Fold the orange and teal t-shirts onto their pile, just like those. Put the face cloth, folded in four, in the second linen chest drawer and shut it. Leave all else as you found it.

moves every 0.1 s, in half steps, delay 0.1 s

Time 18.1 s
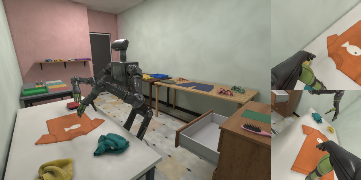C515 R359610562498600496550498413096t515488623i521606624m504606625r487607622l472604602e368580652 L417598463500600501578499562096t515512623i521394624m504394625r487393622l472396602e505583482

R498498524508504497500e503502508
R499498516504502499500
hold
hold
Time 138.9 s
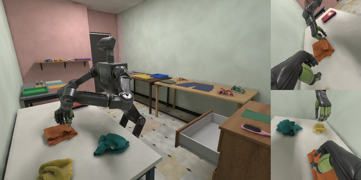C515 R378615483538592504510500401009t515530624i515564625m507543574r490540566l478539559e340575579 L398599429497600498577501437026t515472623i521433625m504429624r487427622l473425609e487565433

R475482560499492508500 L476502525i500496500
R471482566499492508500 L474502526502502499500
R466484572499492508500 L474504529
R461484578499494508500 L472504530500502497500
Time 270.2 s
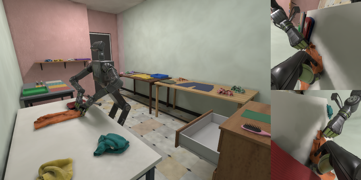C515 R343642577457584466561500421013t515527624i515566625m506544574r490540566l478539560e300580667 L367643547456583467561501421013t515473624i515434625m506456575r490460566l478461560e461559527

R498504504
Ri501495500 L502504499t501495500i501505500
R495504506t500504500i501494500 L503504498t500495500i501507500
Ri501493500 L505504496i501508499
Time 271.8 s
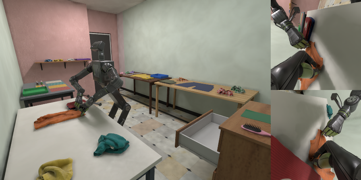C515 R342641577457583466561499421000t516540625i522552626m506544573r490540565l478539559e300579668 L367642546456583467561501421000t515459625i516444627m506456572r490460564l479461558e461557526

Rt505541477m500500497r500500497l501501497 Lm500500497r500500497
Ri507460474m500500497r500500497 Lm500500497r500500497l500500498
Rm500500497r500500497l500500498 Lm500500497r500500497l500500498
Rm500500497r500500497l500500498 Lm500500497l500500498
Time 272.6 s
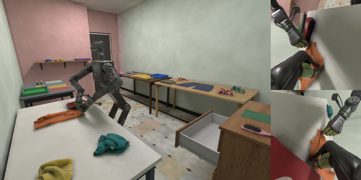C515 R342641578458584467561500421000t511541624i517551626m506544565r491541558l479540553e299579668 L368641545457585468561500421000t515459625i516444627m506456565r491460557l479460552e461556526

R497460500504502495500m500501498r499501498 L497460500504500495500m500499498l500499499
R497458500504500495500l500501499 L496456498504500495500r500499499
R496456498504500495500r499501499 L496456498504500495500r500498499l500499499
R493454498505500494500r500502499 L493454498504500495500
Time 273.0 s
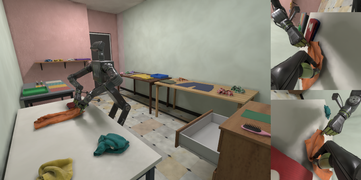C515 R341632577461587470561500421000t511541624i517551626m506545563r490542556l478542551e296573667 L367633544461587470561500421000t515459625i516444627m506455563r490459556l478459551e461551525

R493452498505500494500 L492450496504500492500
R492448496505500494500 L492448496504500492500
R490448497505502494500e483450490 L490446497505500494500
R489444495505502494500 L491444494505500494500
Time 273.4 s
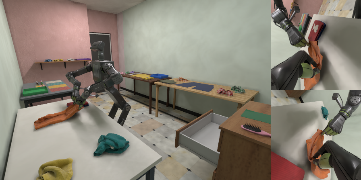C515 R339622576465590474561501421000t511541624i517551626m506545563r490543556l478542551e293565665 L365623543466590473561500421000t515459625i516444627m506455563r490457556l478458551e462547525

R491442494505500494500 L490442493504500492500
R490440493505500494500i508461475 L488440494504500492500
R487438492504500492500 L485438493504500492500
R486436491504500492500 L486436491505500494500
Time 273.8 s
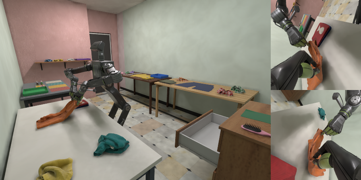C515 R337610574469592478561501420000t511541624i517551626m506545563r490543556l478542551e290553663 L363610541471593476561499421000t515459625i516444627m506455563r490457556l478458551e462545524

R485432489504500492500 L485434489505500494500
R483432487505500494500 L482432489504500492500
R481430487505500494500 L479428488506500491500e473480487
R478426487507500492500 L477426485507500492500
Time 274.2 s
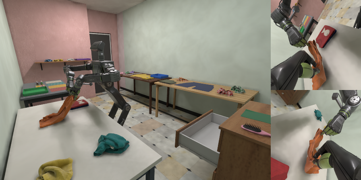C515 R333596571474595481561501421000t511541624i517551625m506545563r490543556l478542551e289543662 L359596539476595480561499420000t515459625i516444627m506455563r490457556l478458551e458542523

R474424484506500491500 L475426483505500494500
R475424483504500492500e504456492 L475426483504500492500
R477426485505500494500 L475426483504500492500
R477428485505500494500 L475428483505500494500
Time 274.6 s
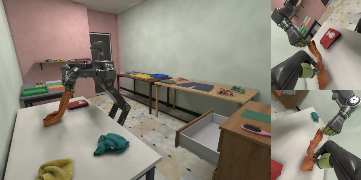C515 R328581567479597485561501421000t511541624i517551625m506545563r490543556l478542551e289533661 L354581534481597485560499420000t515459625i516444627m506455563r490457556l478458551e451538520

R478430487506500491500 L477430485505500494500
R481432487506500491500 L481432487504500492500
R482436489505500494500 L482434489504498492500
R483438490502500496500 L483438490504498495500
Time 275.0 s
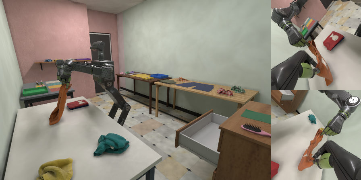C515 R324566564485598489561501421000t511541624i517550625m506545563r490543556l478542551e290527659 L349566531486598489560499420000t515459625i516444627m506455563r490457556l478458551e442534519

R487440492502500496500 L486440491502500496500
R488442494 L487442492500500497500e468474501
R488446494502500499500e513472483 L488444494500500497500e470472502
R488448494503500498500e513472483 L488448494500500497500e471476504
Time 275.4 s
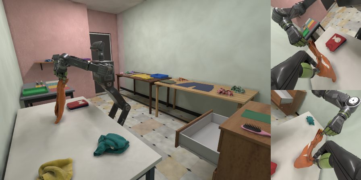C515 R320554561487599491561501421000t511541624i517550625m506545563r490543556l478542551e292523655 L346554528489599491561499421000t515459625i516444627m506455563r490457556l478458551e434529518

R488448494502502496500e513476483 L488450494502500499500
R489452495 L489452495503500498500
R489456495502500499500 L490454497
R492456496502500499500 L490456497500500497500
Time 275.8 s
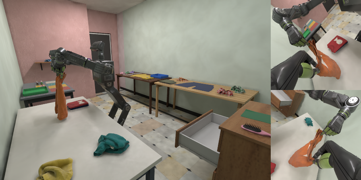C515 R318545560489599493561501420000t511541624i517550625m506545563r490543556l478542551e295517653 L344545527491599492561500420000t515459625i516444627m506455563r490457556l478458551e428524519

R493460498500500497500 L492460496500500497500
R492462499500500497500 L493462498500500497500
R494464499 L494464499
R494466499502500499500 L494466499502500499500
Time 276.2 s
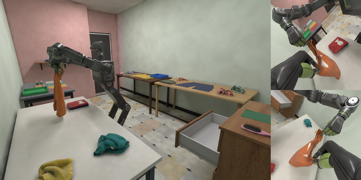C515 R316536558491599494561501421000t511541624i517550625m506545563r490543556l478542551e297514649 L342535525493600493560499420000t515459625i516444627m506455563r490457556l478458551e423520520

R494468499503500498500 L494468499502500499500
R497470500 L496470501500500497500
R498478501 L498476501
R498488504 L500486503
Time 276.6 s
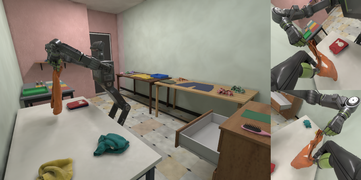C515 R315529557492600495561501421000t511541624i517550625m506545563r490543556l478542551e300510646 L341529524494600494560499420000t515459625i516444627m506455563r490457556l478458551e418517522

L500496503500500500500
L501498504
hold
hold
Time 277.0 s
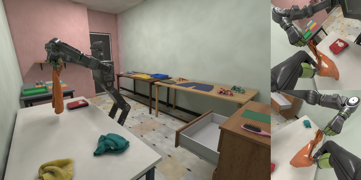C515 R315529557492600495561501421000t511541624i517550625m506545563r490543556l478542551e301510646 L340528524494600495560499420000t515459625i516444627m506455563r490457556l478458551e418516522

hold
hold
hold
hold
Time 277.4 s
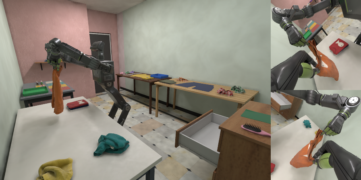C515 R315529557492600495561501421000t511541624i517550625m506545563r490543556l478542551e301510646 L341528524494600495561499420000t515459625i516444627m506455563r490457556l478458551e418516522

hold
hold
hold
R502498506
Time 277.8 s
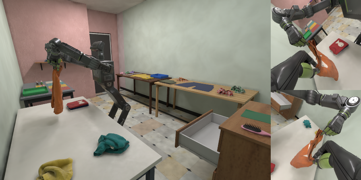C515 R315529557492600495561501421000t511541624i517550625m506545563r490543556l478542551e301510646 L341528524494600495561499420000t515459625i516444627m506455563r490457556l478458551e418516522

hold
hold
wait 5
R494496512499498498500 L496496515500498500500
R485492521499494498500 L490492527498494501500e500492503
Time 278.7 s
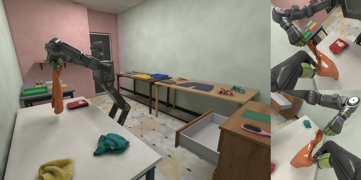C515 R315529557492600495561501421000t511541624i517550625m506545563r490543556l478542551e301510646 L341529524494600495561499420000t515459625i516444627m506455563r490457556l478458551e418516522

R478492528498492501500e493498515 L484490536498492501500e500490503
R479492533498492501500 L485490541498492501500
R476490535498492501500 L485492543500490503500
R475490533500490500500 L483490545500490503500
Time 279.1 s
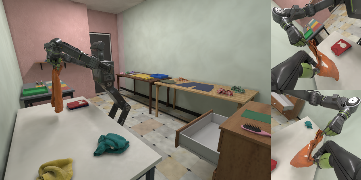C515 R311528562492600494565500424000t511541624i517550625m506545563r490543556l478542551e298510650 L338527530494600493564499424000t515459625i516444627m506455563r490457556l478458551e418514522

R473490534500490500500 L483490545500490503500
R473488537498490501500 L481488549498490501500
R471488541498488501500 L481488551498488501500
R471490541498488501500 L479488553500488503500e489482508
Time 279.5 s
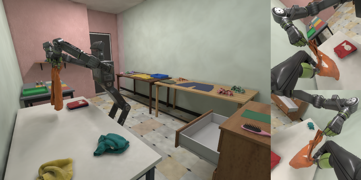C515 R305526569492599493570500429000t511541624i517550625m506545563r490543556l478542551e296511654 L334526539493599492570499429000t515459625i516444627m506455563r490457556l478458551e417513523

R470490540498490501500 L481490551498488504500
R471488538500490500500 L482490550498488504500
R473488537500490500500e496496515 L483490547498490501500
R475490533498490501500e496496515 L483490545498490501500
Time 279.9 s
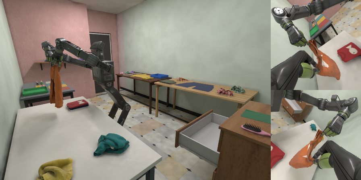C515 R298524577492599491576500435000t510541624i517550625m506545563r490543556l478542551e294512658 L329524550492599491576500435000t515459625i516444627m506455563r490457556l478458551e415510525

R476492532498490501500e497498510 L483490542500490503500
R478492531500490500500 L487492539500492503500
R482490526500492500500 L488492534498492501500
R485492521498494501500 L491492529498494501500
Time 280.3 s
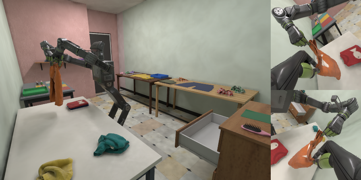C515 R292522583493599490581500441000t510541624i517550625m506545563r490543556l478542551e293511661 L325522559492599489581500441000t515459625i516444627m506455563r490457556l478458551e411506527

R493496515 L496494518
hold
hold
R503498500
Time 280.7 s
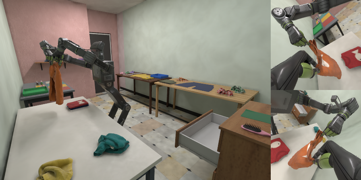C515 R290521586493599489582499443000t510541624i517550625m506545563r490543556l478542551e293511662 L324521563492599488582500443000t515459625i516444627m506455563r490457556l478458551e410505528

hold
L501498502500498500500
R504496502
L502498503500500500500
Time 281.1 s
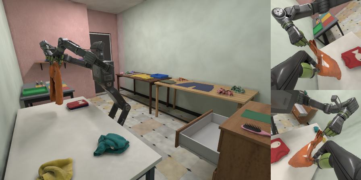C515 R290521586493599489582500443000t510541624i517550625m506545563r490543556l478542551e293511662 L324521562492599489582500443000t515459625i516444627m506455563r490457556l478458551e410505528

R503498500
hold
hold
hold
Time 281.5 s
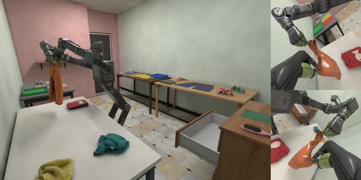C515 R290521586493599489582500443000t510541624i517550625m506545563r490543556l478542551e293511662 L324521562492599489582500443000t515459625i516444627m506455563r490457556l478458551e410505528

hold
hold
B497498500
B489490499
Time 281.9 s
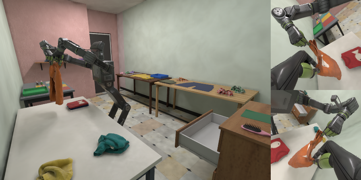C515 R290521586493599489582500443000t510541624i517550625m506545563r490543556l478542551e293511662 L324521562492599489582500443000t515459625i516444627m506455563r490457556l478458551e410505528

B478479498
B468470498
B463465498
B464467498
